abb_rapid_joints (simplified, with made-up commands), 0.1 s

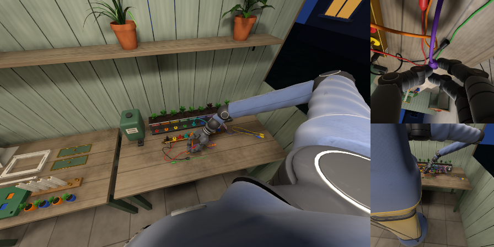R joints 78 69 -117 120 -31 5 -59, 532 -247 951, 2 61 -79, -98 -13 -13, 0, tips 0 -10 175, 15 17 178, -15 2 173. Torso joints 924. Base. Camera 128 -41 1737, 61 -26 -75, -40 -92 0
MoveAbsJ [78.1,68.8,-116.6,119.6,-30.8,5.0,-58.7], v10, fine, tool0;
g_MoveTo 0.0;
Set_thumb [0.0,-10.2,174.6];
Set_index [15.2,17.0,178.5];
Set_middle [-15.2,2.2,173.2];
Set_torso [923.6];
Set_base [0.0,0.0,0.0];

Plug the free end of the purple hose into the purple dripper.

MoveAbsJ [80.7,74.9,-116.6,122.4,-34.1,-1.8,-71.5], v400, fine, tool0;
g_MoveTo 0.2;
Set_thumb [0.0,11.8,162.6];
Set_index [15.2,-12.0,164.5];
Set_middle [-15.2,-7.8,168.2];
